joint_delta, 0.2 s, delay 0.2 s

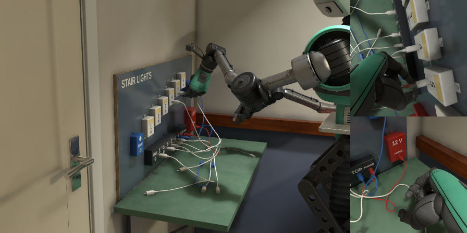R joints -1 27 -25 128 -10 -74 94, 456 -143 959, 43 41 -80, 70 -71 1, 14, tips 15 27 124, 16 68 125, 6 43 74, -10 40 66, -22 39 60. L joints 64 2 -49 71 24 -95 168, 638 -22 1088, 68 -46 -57, 12 -69 71, 6, tips 15 -32 124, 16 -61 126, 6 -44 71, -10 -41 61, -21 -39 56. Torso joints 356. Base. Camera -159 1525 1389, 47 -85 -23, -87 -48 1

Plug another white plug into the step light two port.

R500499498500498499500501t500500500i500501499m500500500r500500500l500500500 L405682581773617465360509t500505500i499494500m500500504r500500503l500499503 B500500500
